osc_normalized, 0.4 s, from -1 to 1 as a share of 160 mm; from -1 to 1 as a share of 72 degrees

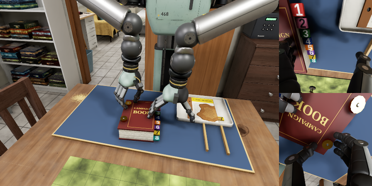R 445 -171 89, 6 -6 -100, 65 -75 8, 40, tips 0 -30 145, 23 28 147, 0 28 146, -23 28 147. L 496 9 72, 1 -7 -100, 3 100 -7, 126, tips 0 85 139, 23 -83 141, 0 -83 141, -23 -83 141. Base. Camera 1013 -24 506, -83 -15 -54, -17 99 -1

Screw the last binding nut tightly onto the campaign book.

[0.002, -0.001, -0.004, 0.000, 0.000, 0.000, 0.56, 0.000, 0.048, -0.001, 0.000, -0.045, 0.001, 0.000, -0.041, 0.000, 0.000, -0.046, 0.000, 0.000, 0.000, 0.000, 0.000, 0.000, 0.000, -1.00, 0.000, 0.000, 0.000, 0.000, 0.000, 0.000, 0.000, 0.000, 0.000, 0.000, 0.000, 0.000, 0.000, 0.000, 0.000]
